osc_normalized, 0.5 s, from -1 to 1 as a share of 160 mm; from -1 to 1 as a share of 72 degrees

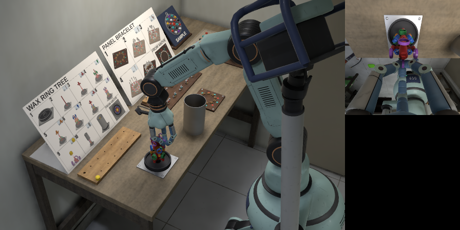R 377 37 135, -15 1 -99, -57 -82 8, 1, tips 0 -7 147, 7 4 147, -9 5 147. Base. Camera -63 1022 1186, 29 -70 -65, -92 -39 1

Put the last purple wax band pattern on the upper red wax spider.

[-0.019, -0.002, -0.004, -0.001, -0.016, 0.014, 0.80, 0.000, -0.062, 0.004, 0.041, 0.020, 0.005, -0.042, 0.023, 0.007, 0.000, 0.000, 0.000]
